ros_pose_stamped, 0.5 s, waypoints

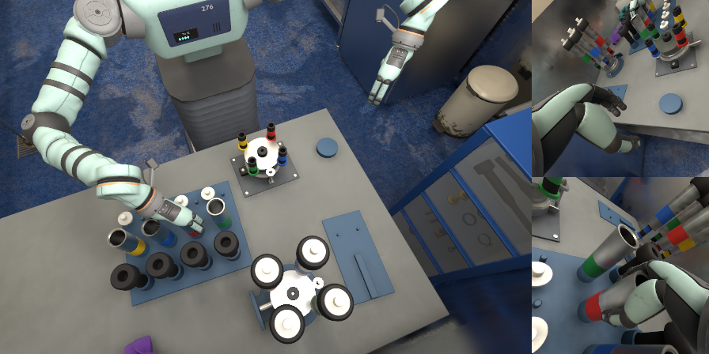R 623 -182 891, 0 0 -100, 71 70 0, 34, tips 13 16 105, 20 62 105, 6 63 105. L 502 358 1002, 0 0 -100, -71 71 0, 43, tips 13 -11 104, 20 -67 105, 5 -67 105. Base. Camera 878 -62 1578, -40 13 -91, 35 94 -2
right_pose: {position: {x: 0.6226, y: -0.1820, z: 0.8908}, orientation: {x: 0.386, y: 0.922, z: 0.001, w: 0.001}}
right_gripper: {position: 0.0340}
right_thumb: {thumb_x: 0.0131, thumb_y: 0.0160, thumb_z: 0.1045}
right_index: {index_x: 0.0202, index_y: 0.0622, index_z: 0.1051}
right_middle: {middle_x: 0.0058, middle_y: 0.0629, middle_z: 0.1050}
left_pose: {position: {x: 0.5021, y: 0.3577, z: 1.0023}, orientation: {x: 0.381, y: -0.924, z: 0.002, w: 0.000}}
left_gripper: {position: 0.0435}
left_thumb: {thumb_x: 0.0130, thumb_y: -0.0112, thumb_z: 0.1041}
left_index: {index_x: 0.0204, index_y: -0.0674, index_z: 0.1052}
left_middle: {middle_x: 0.0053, middle_y: -0.0672, middle_z: 0.1052}
base: {forward: 0.0000, left: 0.0000, turn_left: 0.000}

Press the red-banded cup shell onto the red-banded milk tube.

right_pose: {position: {x: 0.6085, y: -0.1733, z: 0.9511}, orientation: {x: 0.387, y: 0.922, z: 0.000, w: -0.001}}
right_gripper: {position: 0.0194}
right_thumb: {thumb_x: 0.0149, thumb_y: 0.0425, thumb_z: 0.0966}
right_index: {index_x: 0.0181, index_y: 0.0467, index_z: 0.1013}
right_middle: {middle_x: 0.0053, middle_y: 0.0482, middle_z: 0.1001}
left_pose: {position: {x: 0.5026, y: 0.3581, z: 1.0019}, orientation: {x: 0.381, y: -0.924, z: 0.002, w: 0.000}}
left_gripper: {position: 0.0436}
left_thumb: {thumb_x: 0.0134, thumb_y: -0.0112, thumb_z: 0.1041}
left_index: {index_x: 0.0204, index_y: -0.0675, index_z: 0.1051}
left_middle: {middle_x: 0.0052, middle_y: -0.0669, middle_z: 0.1052}
base: {forward: 0.0001, left: 0.0000, turn_left: 0.001}
